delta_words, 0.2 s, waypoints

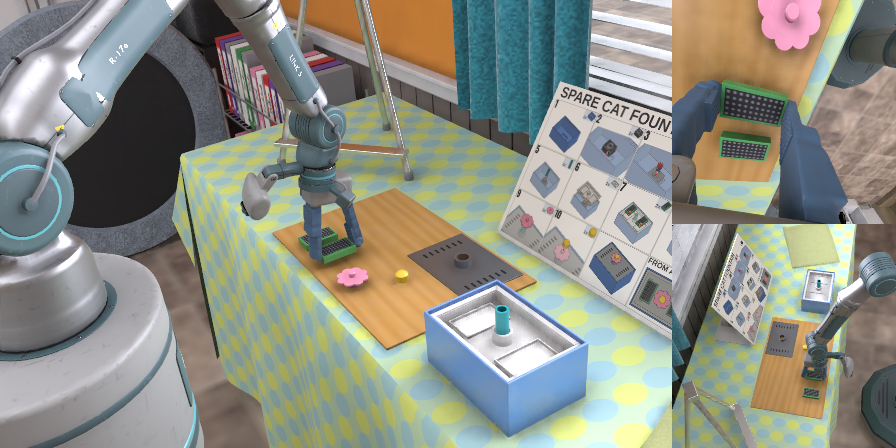R -121 691 1139, -13 99 -6, -87 -14 -46, 69. Camera 726, -6 49 87, 99 13 0

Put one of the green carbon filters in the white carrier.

R right 17 up 22 near 25 tipaway 0 close 4
